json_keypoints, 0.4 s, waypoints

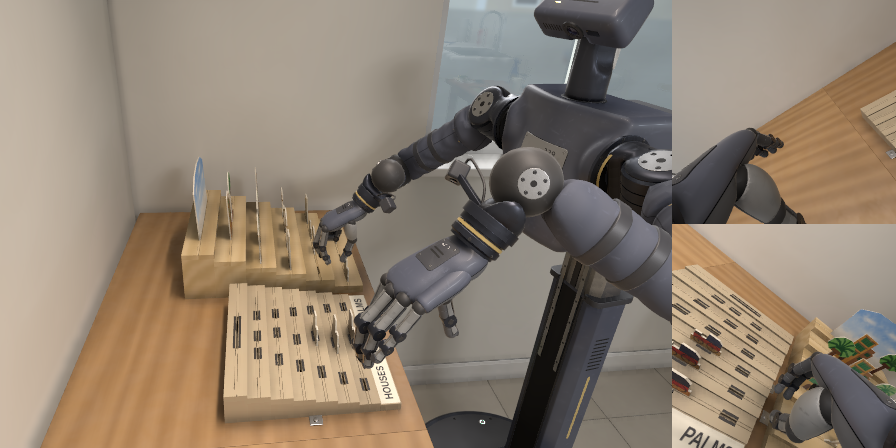R 462 -182 953, 2 1 -100, 98 -19 2, 20, tips 15 29 125, 24 64 126, 6 64 125, -10 40 66, -22 39 59. L 557 352 1163, 0 0 -100, -100 0 0, 96, tips 15 12 123, 21 -106 124, 4 -106 125, -13 -107 122, -28 -104 102. Base. Camera 807 781 1549, -30 -84 -45, -95 31 6
{"right": {"points": [459.7, -183.7, 1073.0, 442.5, -178.4, 952.7, 481.8, -185.9, 953.4], "thumb": [14.6, 28.9, 124.6], "index": [23.9, 63.9, 125.6], "middle": [5.9, 64.0, 125.0], "ring": [-9.8, 40.0, 65.8], "little": [-21.6, 39.3, 59.2]}, "left": {"points": [557.1, 352.5, 1283.2, 498.9, 352.3, 1163.3, 614.9, 352.3, 1163.1], "thumb": [15.1, 12.0, 123.1], "index": [21.1, -105.7, 124.2], "middle": [4.0, -106.2, 125.3], "ring": [-12.5, -106.9, 121.5], "little": [-28.1, -104.4, 102.2]}, "base": [0.0, 0.0, 0.000]}

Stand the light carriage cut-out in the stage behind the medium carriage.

{"right": {"points": [402.8, -270.9, 1052.9, 383.1, -267.5, 932.9, 422.7, -273.9, 932.9], "index": [24.6, 63.2, 125.6], "middle": [5.9, 64.1, 125.0], "ring": [-9.9, 40.4, 65.6], "little": [-21.5, 39.3, 59.3]}, "left": {"points": [556.7, 352.4, 1283.2, 498.6, 352.4, 1163.2, 614.6, 352.4, 1163.1]}, "base": [0.1, 0.0, 0.000]}
